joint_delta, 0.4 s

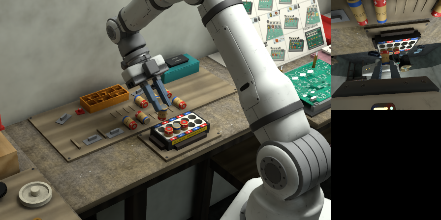R joints 22 43 91 -5 91 0, 457 -181 103, -69 20 -70, -33 -94 6, 21. Torso joints 463. Camera -92 792 848, 40 -72 -56, -86 -51 5

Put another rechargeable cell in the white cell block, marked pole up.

R509562460525566482490
